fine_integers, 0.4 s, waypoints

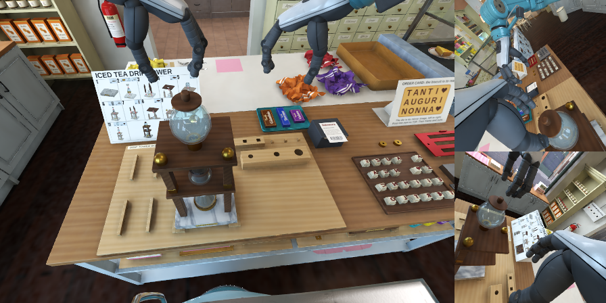R 466 -159 1242, 0 0 -100, 64 77 0, 65, tips 15 7 124, 24 86 125, 6 87 125. L 429 50 1275, 0 0 -100, -26 96 0, 50, tips 15 -15 125, 24 -80 126, 7 -80 125. Base. Camera 117 -8 1443, 63 -6 -78, -10 -100 0
46642,-15935,124197,10661,29548,-4,6466,1475,692,12448,2367,8631,12539,622,8684,12537,42929,5005,127495,4186,-31125,-37,4996,1528,-1467,12453,2368,-7969,12558,653,-7959,12545,0,0,0

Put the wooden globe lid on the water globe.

46637,-15870,124158,10469,29609,-101,6553,1484,582,12445,2364,8651,12539,616,8742,12537,44082,10563,127583,4163,-31133,-35,7493,1528,-168,12452,2368,-9213,12556,652,-9199,12543,-20,-7,2
